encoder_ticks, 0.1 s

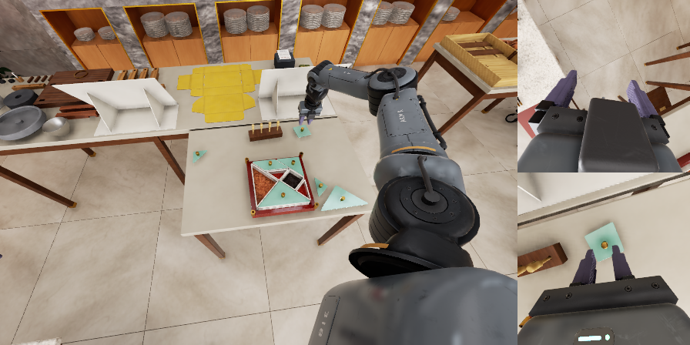R joints 73 82 -102 53 -56 9 -56, 342 -801 84, 11 -17 -98, -84 -54 0, 31. L joints 55 -1 -2 63 2 -87 0, 774 227 284, 50 0 -87, 0 -100 0, 94. Torso joints 455. Base. Head -61 58. Camera 193 -60 773, 25 -46 -85, -88 -48 0
2879,2985,892,2654,1416,2146,1408,31,2671,2035,2026,2760,2071,1055,2051,94,455,0,0,2048,1352,2712

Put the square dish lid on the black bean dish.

2895,2959,805,2627,1479,2183,1435,32,2670,2035,2027,2759,2071,1056,2051,94,455,0,0,2048,1353,2712
